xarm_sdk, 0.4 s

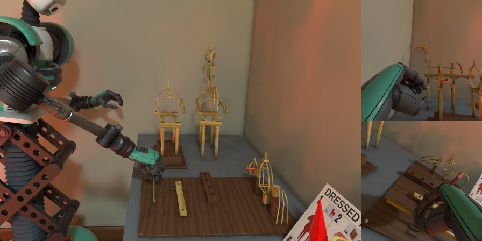R 490 -212 52, 24 16 -96, 97 0 24, 2, tips 15 36 124, 23 52 125, 7 52 124, -10 40 60, -21 39 54. L 314 271 196, 79 -50 -35, -57 -38 -73, 13, tips 15 -33 124, 21 -61 125, 4 -61 125, -12 -62 122, -28 -63 109. Base. Camera 479 -1209 524, 9 96 -26, 100 -9 4
right.set_servo_cartesian([489.9, -212.5, 52.4, 165.8, -8.8, 92.2])
right.set_gripper_position(16)
right.move_thumb(15.4, 35.6, 123.5)
right.move_index(22.9, 52.4, 124.5)
right.move_middle(6.5, 52.5, 124.4)
right.move_ring(-9.7, 40.0, 60.2)
right.move_little(-20.6, 39.1, 54.4)
left.set_servo_cartesian([313.7, 271.3, 196.0, -115.6, -35.7, -106.8])
left.set_gripper_position(117)
left.move_thumb(15.3, -32.8, 124.2)
left.move_index(20.9, -61.0, 125.4)
left.move_middle(4.1, -61.1, 125.1)
left.move_ring(-12.5, -61.6, 121.8)
left.move_little(-27.7, -63.4, 109.3)
base.move(0.0, 0.0, 0.0)

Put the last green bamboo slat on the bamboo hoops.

right.set_servo_cartesian([490.0, -212.4, 54.5, 165.9, -8.9, 92.2])
right.set_gripper_position(0)
right.move_thumb(15.3, 40.4, 122.5)
right.move_index(22.4, 49.5, 123.4)
right.move_middle(6.3, 50.7, 123.3)
right.move_ring(-9.7, 41.0, 57.8)
right.move_little(-20.7, 39.6, 53.1)
left.set_servo_cartesian([313.7, 271.3, 195.9, -115.7, -35.7, -106.8])
left.set_gripper_position(119)
left.move_thumb(15.4, -32.5, 124.3)
left.move_middle(4.1, -60.9, 124.4)
left.move_ring(-12.5, -60.9, 121.8)
base.move(-0.1, 0.0, 0.0)
